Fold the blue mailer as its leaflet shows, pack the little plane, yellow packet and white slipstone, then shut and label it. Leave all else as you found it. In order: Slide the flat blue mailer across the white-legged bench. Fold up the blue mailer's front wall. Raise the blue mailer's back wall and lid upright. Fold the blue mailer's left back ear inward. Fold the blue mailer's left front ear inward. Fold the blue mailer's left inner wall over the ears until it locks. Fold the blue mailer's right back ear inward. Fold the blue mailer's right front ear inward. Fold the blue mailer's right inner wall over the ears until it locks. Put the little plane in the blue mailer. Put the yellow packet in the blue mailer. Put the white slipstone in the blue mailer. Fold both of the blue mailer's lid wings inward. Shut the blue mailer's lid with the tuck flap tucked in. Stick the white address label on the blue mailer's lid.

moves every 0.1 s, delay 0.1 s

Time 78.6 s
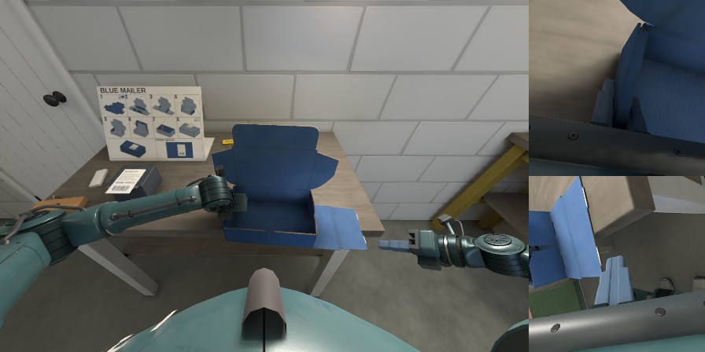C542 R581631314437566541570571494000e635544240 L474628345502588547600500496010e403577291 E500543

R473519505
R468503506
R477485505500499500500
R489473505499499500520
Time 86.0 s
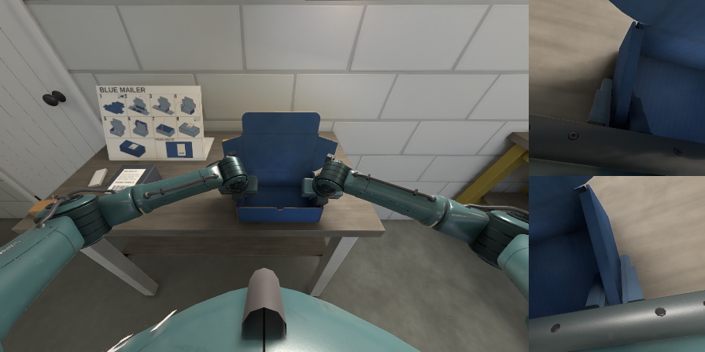C543 R542626357502589546600501493016e603575289 L480627362501589546600500498018e415575299 E500543

hold
hold
hold
R500492495 L500490493
R499474486e508488500 L499471483
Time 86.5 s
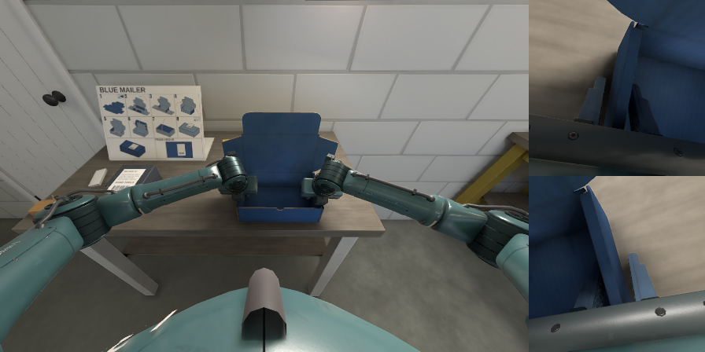C543 R542626357503589546600500492028e603575289 L480627362502589546600500497028e415575298 E500543

R498459479501500500500e512483499 L497455476501501500540
R498455475e511483499 L492452473500502501540
R505463471499495502505 L479461474498505501540
R518474464499486504500 L459477477496511501540
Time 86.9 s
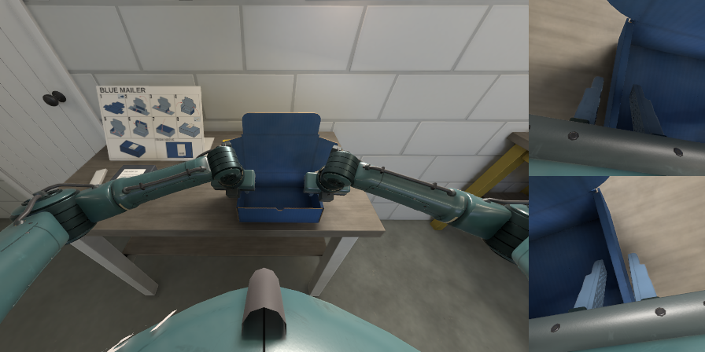C543 R541612349503588547600500492028e607569289 L479612353502588547600500496038e409570298 E500543

R528484458498480505500 L444488479494516501534
R532490455498477506500 L439492480494517501500
R533492454498475506500 L440494481494517502500
R534492453497475506500 L439497483495517503500e458477454
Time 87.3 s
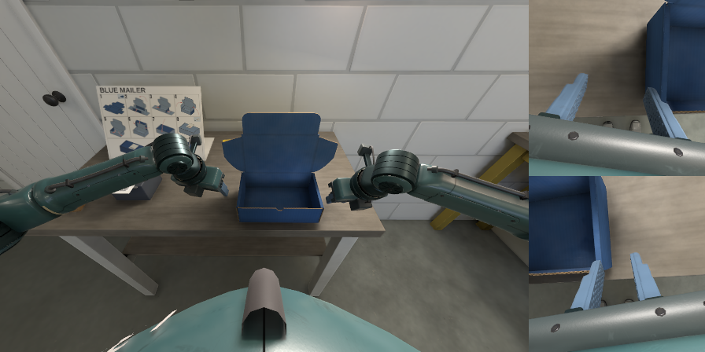C543 R551604332486589543598507517033e624561271 L458604344509592539597500476074e389564285 E500543

R533492455497476507500 L440500484495517503500
R533492455498476507500 L439503486496517504500
R535492455498475506500 L439506487496517505500
R535492455498476506500e496462444 L438506488496517506500
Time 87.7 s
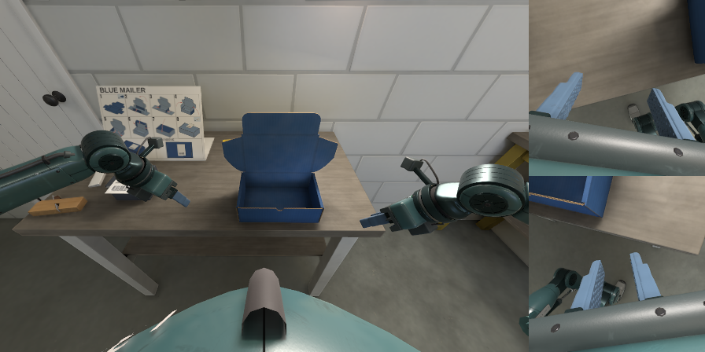C543 R565601312463588530585518550033e636542240 L432604336514595529588501453081e374555266 E500543

R527493466498481505500 L438506488496517505500
R512496484 L439506488496517505500
R503500496499497501500 L438507488497517506500
L438507488497517506500
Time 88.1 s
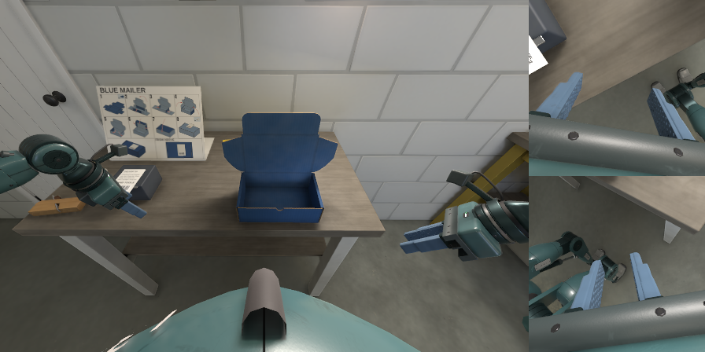C543 R576598299451585517567525570033e634531224 L406606331513597520574504433081e368548252 E500543

R501501500500500500500 L438506487496517505500
L438506487496517505500
L439506488497517505500
L438506488497517506500
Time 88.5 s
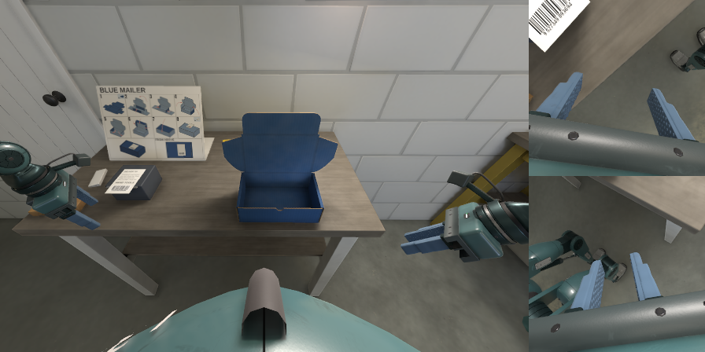C543 R576598298450585517567525570033e634531223 L380609325511599512555504417081e367545244 E500543

L438506488497517506500
L438506488496517506500
L438507488496518505500
L438507488496518505500
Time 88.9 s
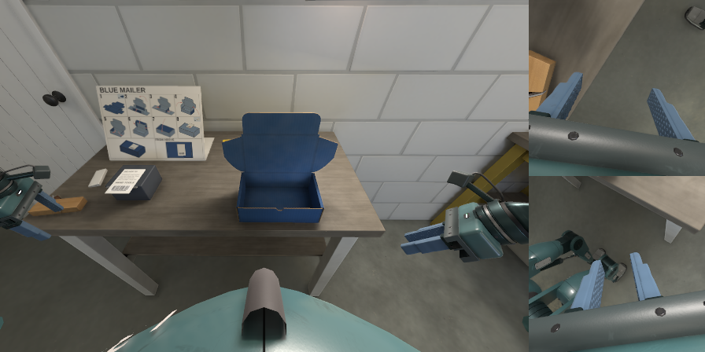C543 R576598298450585517567525570033e634531223 L354611319505600505533503406081e366545244 E500543

L452505490497513505500
L477502496499507503500
L495500500
L500500501
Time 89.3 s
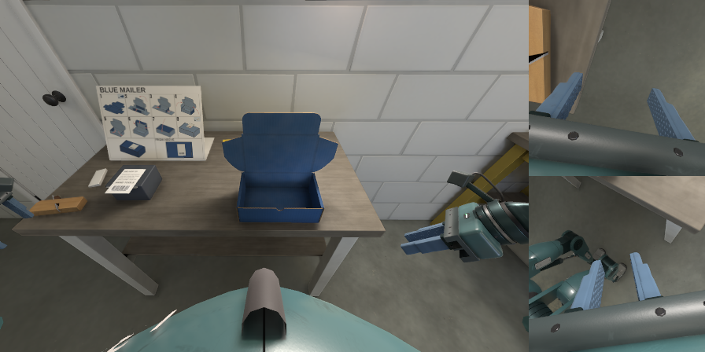C543 R576598298451585517567525570033e634531223 L335613314501600499515499401081e367548248 E500543

hold
hold
hold
R500499499 L500499499
L500499498
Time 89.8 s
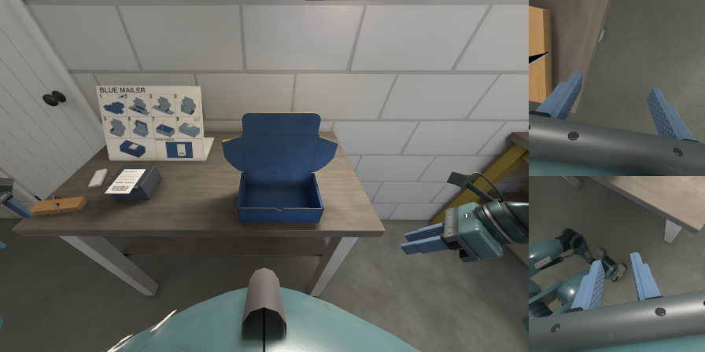C543 R576598298450585517567525570033e634531223 L335613315500600500514500401081e367548248 E500543

hold
hold
hold
B503501500
B513506499
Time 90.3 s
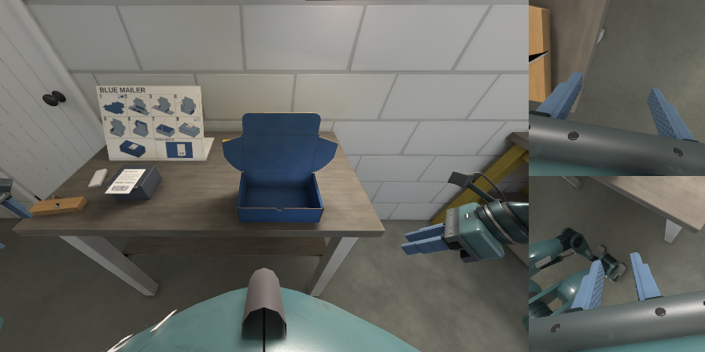C543 R576598298450585517567525570033e634531223 L334613314500600500514500401081e367547248 E500543

B527513499
B540520498
B548523498
B549524498
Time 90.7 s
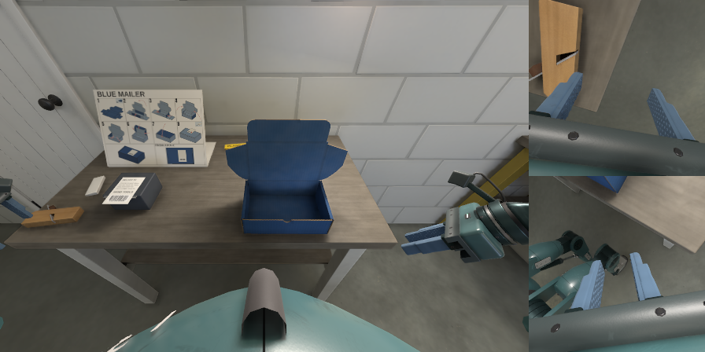C543 R576598298450585517567525570033e635531221 L334613314500600500514500401081e368547245 E500543

B545522498
B536517498
B523511499
hold
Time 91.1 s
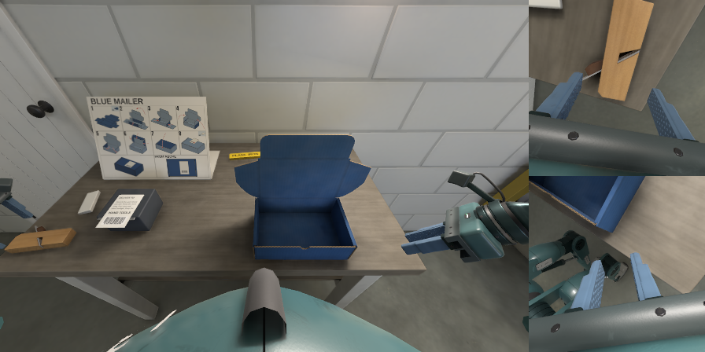C543 R576598298451585517567525570033e635531221 L335613314501600499514499401081e368547246 E500543

hold
hold
hold
hold
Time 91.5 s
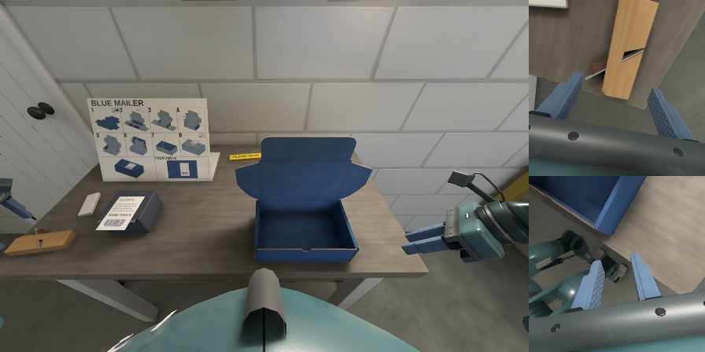C542 R576598298450585517567525570033e634531224 L334612314500600500514500401081e367548248 E500543

hold
hold
L509511499
L517522497
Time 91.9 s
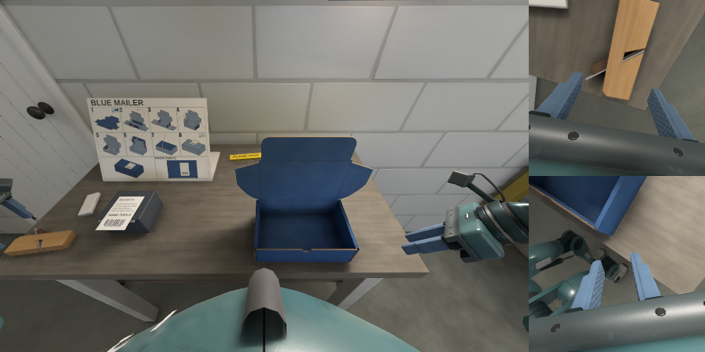C543 R576598298450585517567525570033e634531223 L335613314500600500514500401081e367548248 E500543

L518526497
L515525498
L511524499500499500500
L507522500500499500475
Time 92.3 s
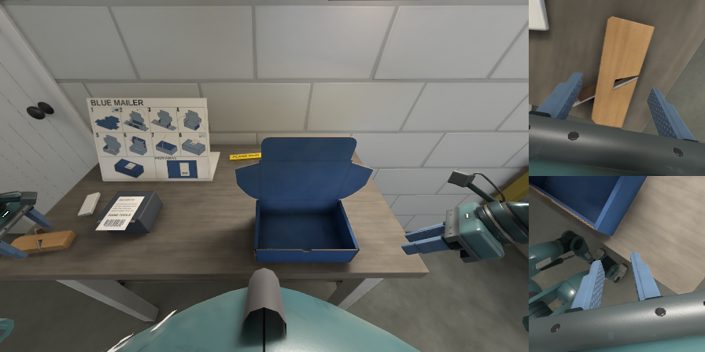C543 R576598298450585517567525570033e634531223 L342624313500600500514500401081e367548246 E500543

L503514501
L501506501
L500501500
hold
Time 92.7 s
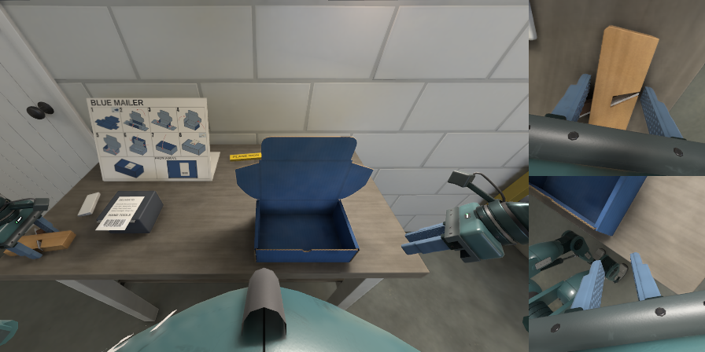C543 R576598298450585517567525570033e634531223 L343629313500600500515500401058e367550247 E500543

L500500500500500500486
L500500500
hold
hold
L500500500500500500494
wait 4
L500500499
hold
hold
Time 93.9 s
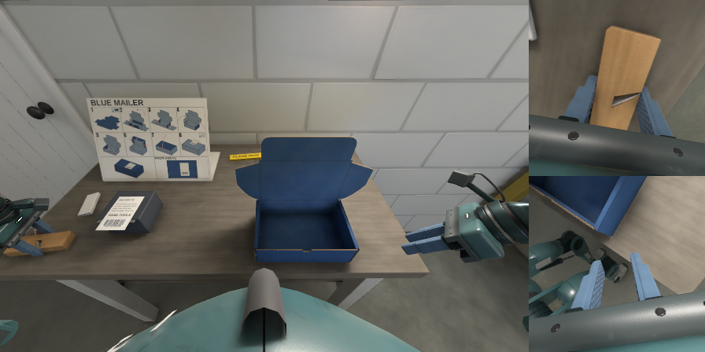C543 R576598298450585517567525570033e634531223 L343629313500600500515500401047e367550247 E500543

hold
L504485497
L509470495
L519459496500501500500
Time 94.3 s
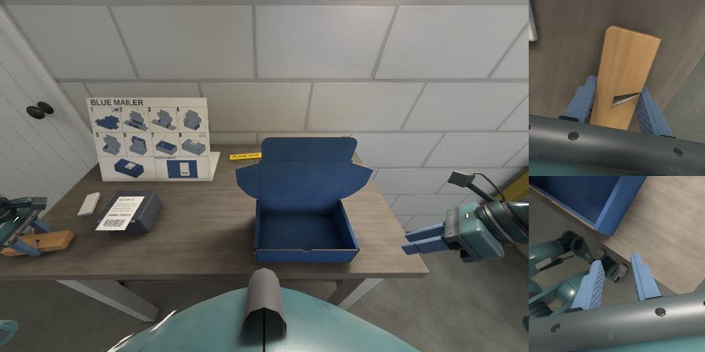C543 R576598298451585517567525570033e634531223 L344625312500600500515500401047e367549245 E500543

L531455497
L539452499500501500500
L543453499500501500500
L549457500500502499500
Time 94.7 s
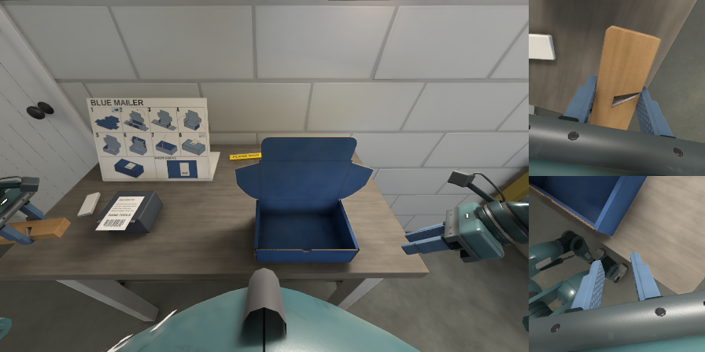C543 R576598298451585517567525570033e634531223 L358606312499600500514500401047e366542238 E500543

L553464500500502499500
L558478501
L563492502499501500500
L565502503499502500500
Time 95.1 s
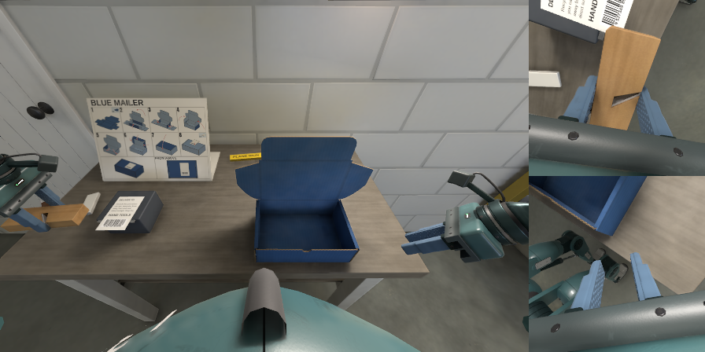C543 R576598298451585517567525570033e634531223 L380594312500600500512500401047e366540238 E500543

L566504503
L565505502500502499500
L566504502e510518539
L565504503500501499500
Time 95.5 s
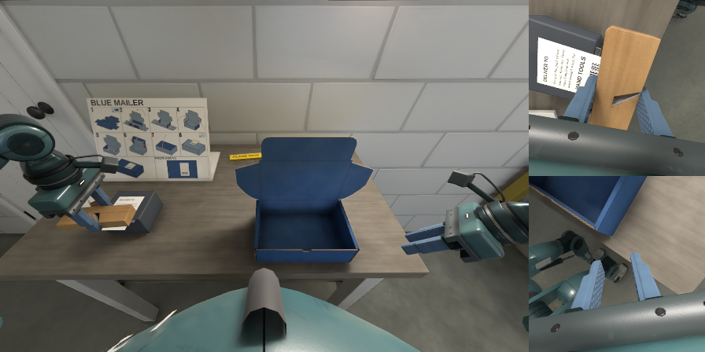C543 R576598298451585517567525570033e634531223 L408596314500600500509500400047e367547249 E500543

L564504503500501500500
L564505502500502500500
L565505502
L564504502500501499500
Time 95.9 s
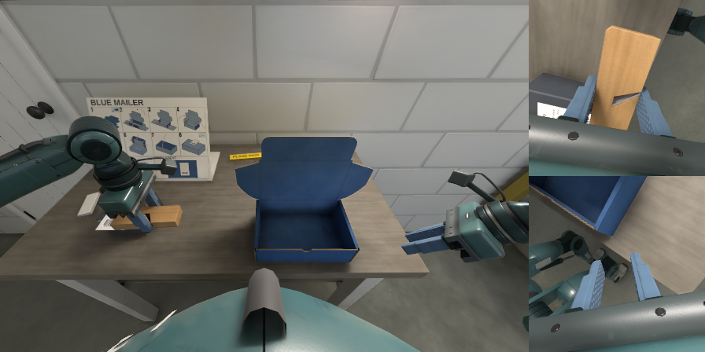C543 R576598298451585517567525570033e634531223 L436598315499600500507500400047e375556269 E500543

L565504502e539507548
L564504503500501499500e542497546
L565504503500502500500e545493544
L564505502e551498539
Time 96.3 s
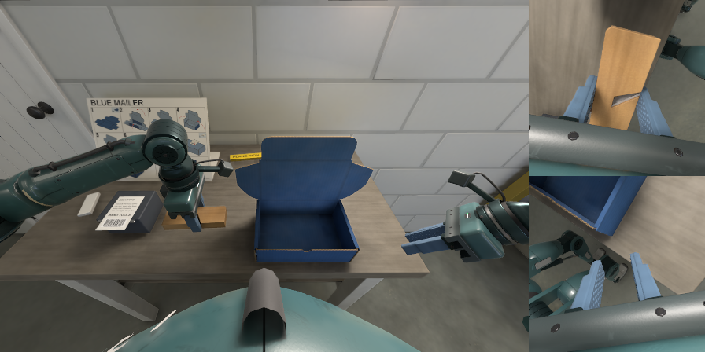C543 R576598298451585517567525570033e634531223 L463600317500600500506500400047e392560290 E500543

L565504502500502500500
L565504502e557496529
L565504502500501499500e557491524
L564504503500501499500e558493518
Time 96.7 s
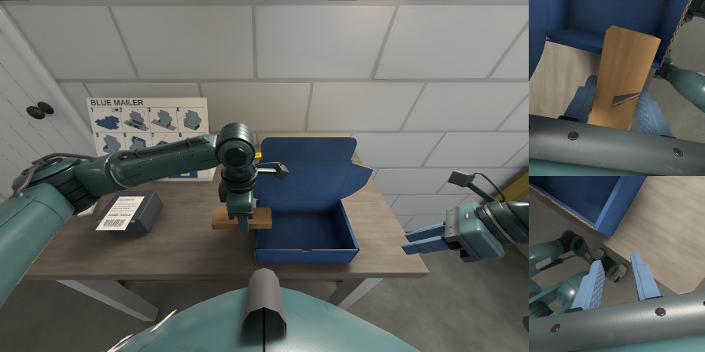C543 R576598298451585517567525570033e634531223 L491602318499600500504500400047e416559305 E500543

L565505503500502499500
L566504503
L561504502500501499500
L538502501500501499500
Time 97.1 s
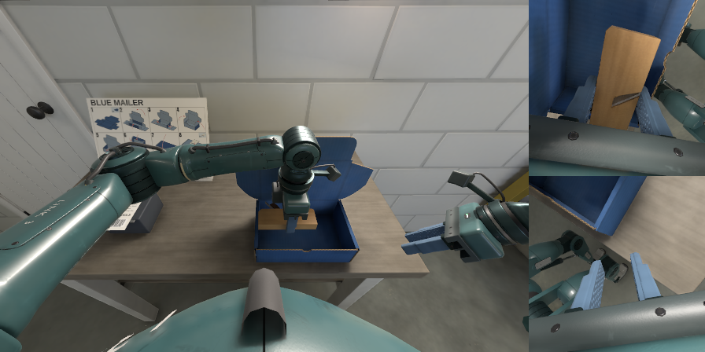C543 R576598298451585517567525570033e634531223 L518604319499600500502500400047e442557311 E500543

L514501501
hold
hold
L500499500
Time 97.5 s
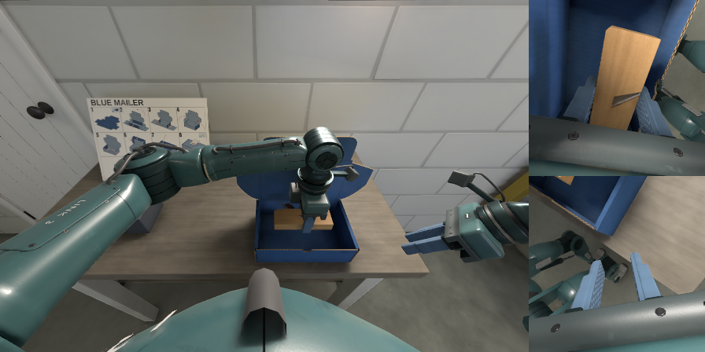C543 R576598298451585517567525570033e634531223 L525605320500600500501500400047e451557310 E500543

hold
hold
R501500499 L500499500
hold
R500500500
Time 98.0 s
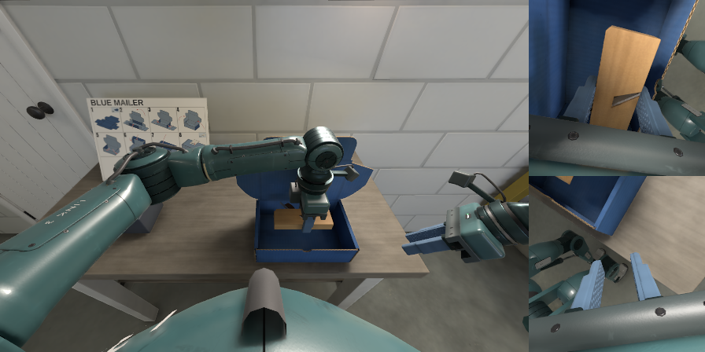C543 R576598298450585517567525570033e634530223 L525604320500600500501500400047e451557310 E500543

hold
hold
L501518501
L501536502
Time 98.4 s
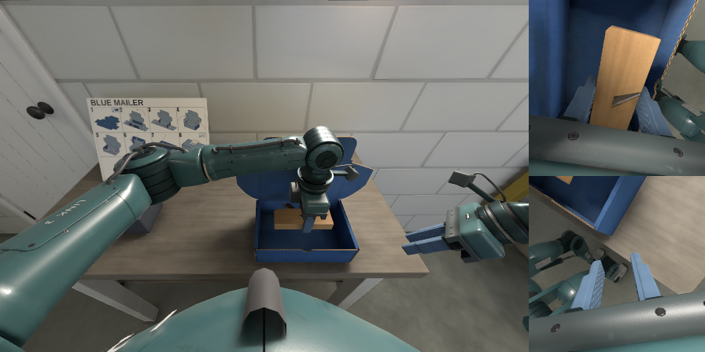C543 R576598298451585517567525570033e634530223 L525605320500600500501500400047e451557310 E500543

L501545502
L501542502
L501535501
L501525500
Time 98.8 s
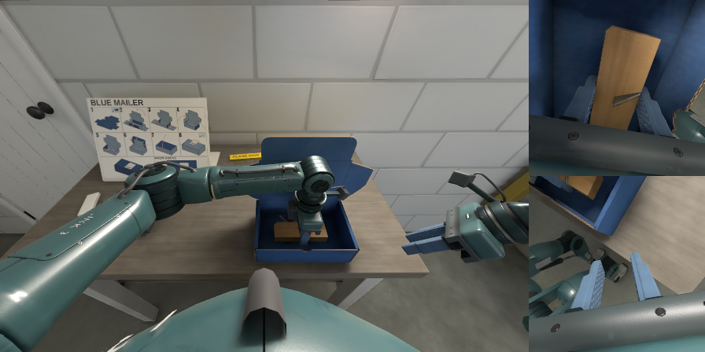C543 R576598298451585517567525570033e634530223 L525623320500600500501500400047e452565308 E500543

L500513500
L500505500500500500514
hold
hold
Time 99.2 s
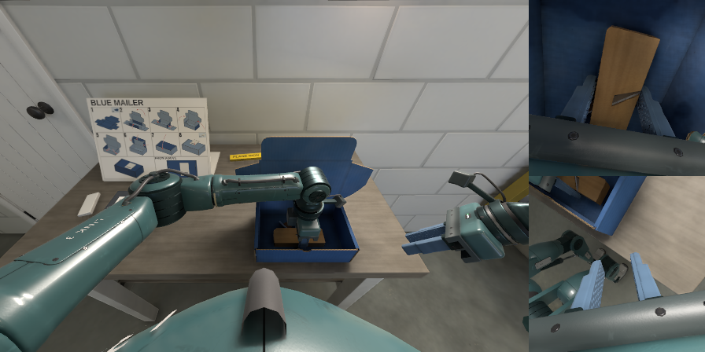C543 R576598298451585517567525570033e634530223 L525628320500600500501500400055e452569307 E500543

hold
hold
hold
L500476500e498486505
L498453500500500500506e496475509
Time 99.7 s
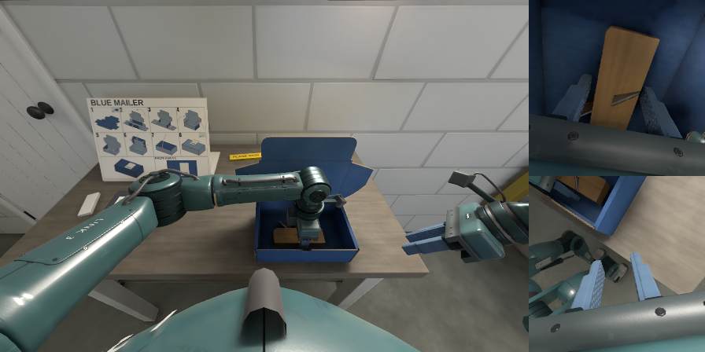C543 R576598298450585517567525570033e634530223 L525627320500600500501500400061e452569307 E500543

L490446499500499501500
L479454496500496501500
L461467493500493502500
L445482490499490504500
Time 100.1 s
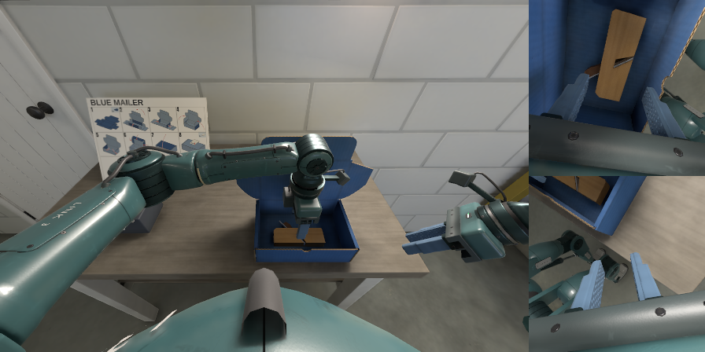C543 R576597298450585517567525570033e634530223 L520606319500600500505500400067e448559310 E500543

L437490488498488505500e446486498
L436491487498488504500e442481494
L435491487499488504500
L436492487499488505500e445486484
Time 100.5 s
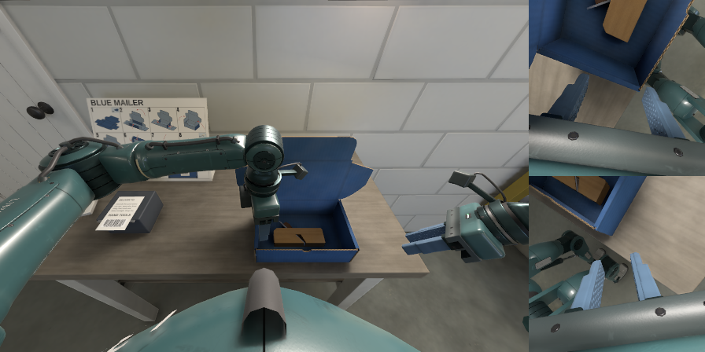C543 R576598298450585517567525570033e634530223 L490601313494600498523500403067e420553308 E500543

L437491488499488505500e444480479
L436491490498488504500e447482473
L435493496498488504500
L436496504497488504500
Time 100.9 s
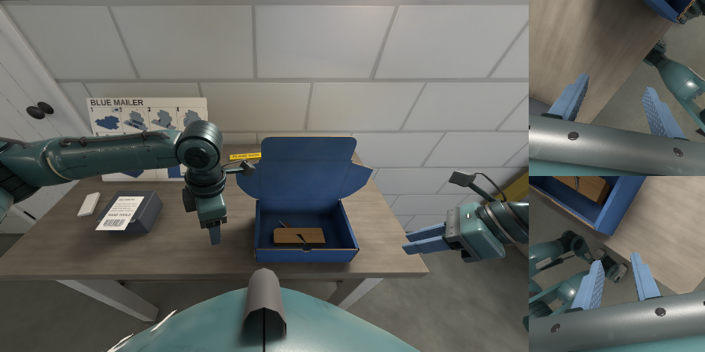C543 R576597298450585517567525570033e634530223 L467597309490599496538500407067e402547300 E500543

L437497511497488504500
L438498516497488504500
L437498518498488504500
L437498519498488504500
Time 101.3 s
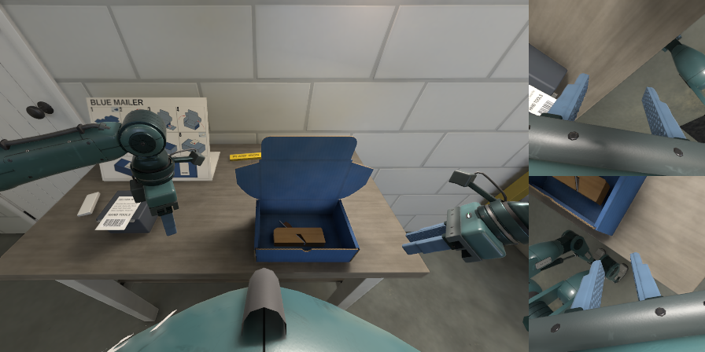C543 R576597298450585517567525570033e634530223 L440595314486598490554499416067e384545285 E500543

L438497519498488504500e482494474
L438497519498488504500e486493478
L438498519498488504500
L442498517498489503500
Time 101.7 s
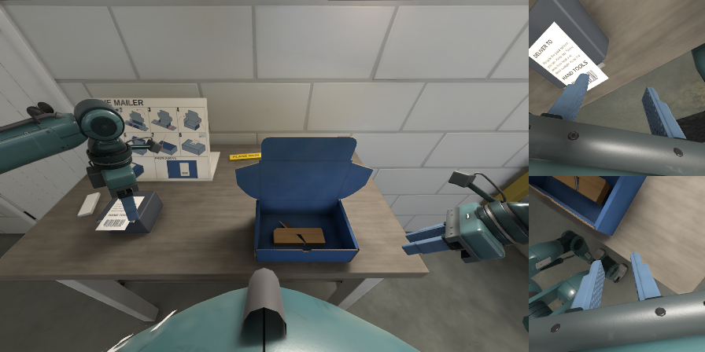C543 R576598298450585517567525570033e634530223 L413594321484597484568499426067e376543273 E500543

L463499511499493502500
L487500504
L500500501
hold
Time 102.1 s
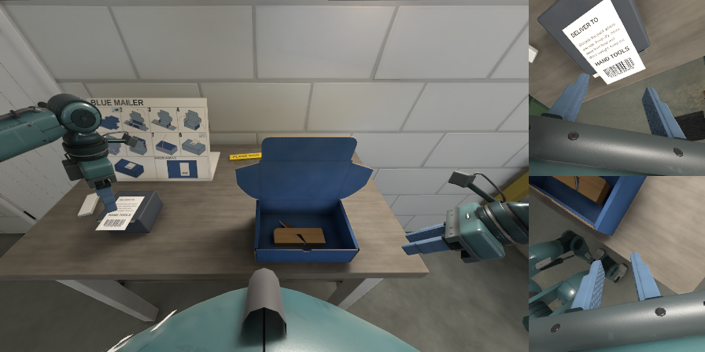C543 R576598298450585517567525570033e634530223 L400594325483597481574499433067e374543270 E500543

hold
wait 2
L500501501
L500501501
hold
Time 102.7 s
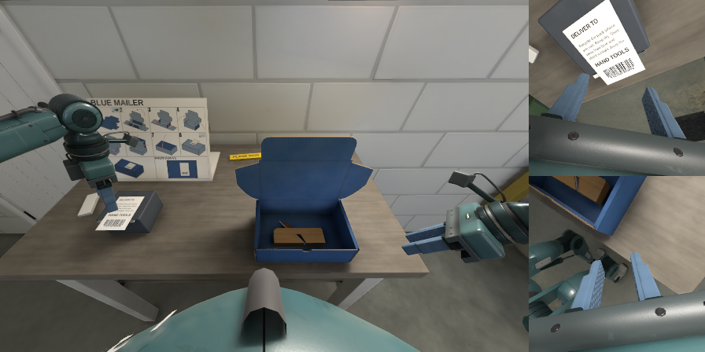C543 R576598298450585517567525570033e634530223 L401594325483597481574500432067e374543270 E500543

hold
B500500497
B501500489
B504501477
B506502464
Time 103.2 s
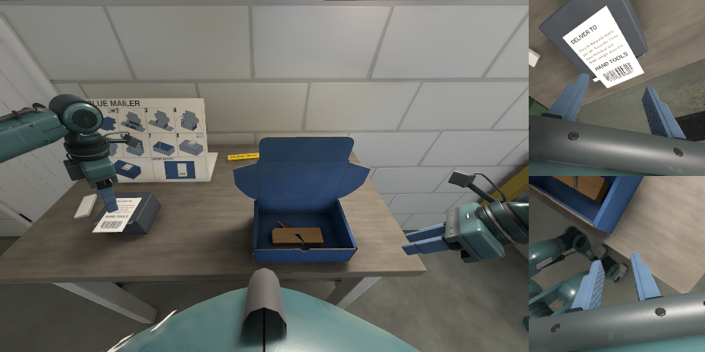C543 R576598298451585517567525570033e634531224 L401594325483597481574500432067e374543269 E500543

B508503452
B509503443
B511503434
B512503428
